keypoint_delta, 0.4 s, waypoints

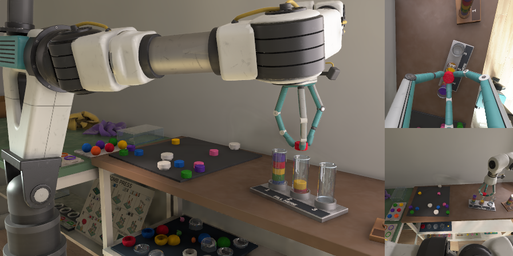R 263 241 939, 10 99 5, -91 11 -39, 27, tips 0 -20 199, 17 10 199, -17 10 199. Base. Camera 388, 0 21 98, 100 0 0

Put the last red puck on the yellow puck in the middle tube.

R502508497486502493513499504t500505499i493496498m507496498 B500500500
